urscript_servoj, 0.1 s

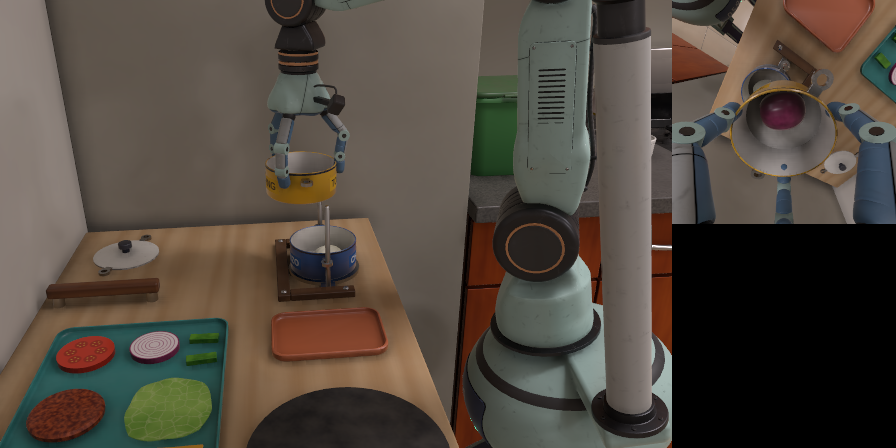R joints 17 -13 108 4 74 -29, 317 -87 190, 1 0 -100, 98 19 1, 104, tips 0 -60 147, 52 30 147, -51 30 147. Torso joints 175. Base. Camera 230 860 510, 3 -91 -40, -100 -3 -1
servoj([0.2965, -0.2316, 1.8874, 0.0633, 1.2920, -0.5014])
rq_move(69)
set_thumb([0.000, -0.060, 0.147])
set_index([0.052, 0.030, 0.147])
set_middle([-0.051, 0.030, 0.147])
set_torso([0.175])
set_base([0.000, 0.000, 0.0000])

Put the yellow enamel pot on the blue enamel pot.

servoj([0.3671, -0.2818, 1.9633, 0.0763, 1.2800, -0.5323])
rq_move(95)
set_thumb([0.000, -0.040, 0.146])
set_index([0.025, 0.012, 0.144])
set_middle([-0.025, 0.014, 0.144])
